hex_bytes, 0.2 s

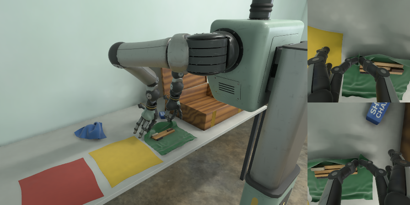R 113 623 1150, -11 99 12, 77 1 64, 0, tips 0 -9 145, 23 78 145, 0 8 147, -23 78 145. L -22 625 1032, -10 99 13, 74 -1 67, 0, tips 0 9 145, 23 -78 145, 0 -7 147, -23 -78 145. Base. Camera 684, 1 41 91, 100 -2 0

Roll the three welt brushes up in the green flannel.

7A28057F3803821800FFF80080080080080080080080080080080080079B7FE7F17FC830801FFF800800800800800800800800800800800800800800800
